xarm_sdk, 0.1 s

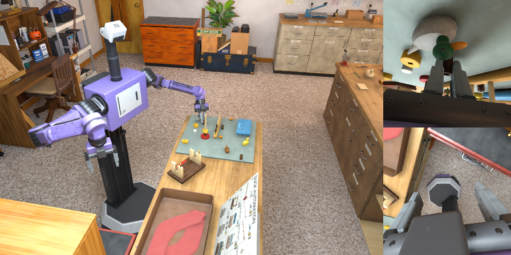R 418 -482 333, 0 0 -100, -57 -82 0, 94. L 380 440 36, 43 -40 -81, 69 73 0, 17. Base. Camera 1206 -1054 1130, -44 70 -56, 85 52 -1
right.set_servo_cartesian([418.0, -481.6, 333.0, -179.8, 0.0, -34.6])
right.set_gripper_position(850)
left.set_servo_cartesian([380.2, 439.6, 35.9, 179.9, 36.1, 136.6])
left.set_gripper_position(150)
base.move(0.0, 0.0, 0.0)

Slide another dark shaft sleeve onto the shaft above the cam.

right.set_servo_cartesian([418.1, -481.7, 333.0, -179.8, 0.0, -34.6])
left.set_servo_cartesian([380.7, 439.5, 40.5, 179.9, 36.2, 136.5])
left.set_gripper_position(0)
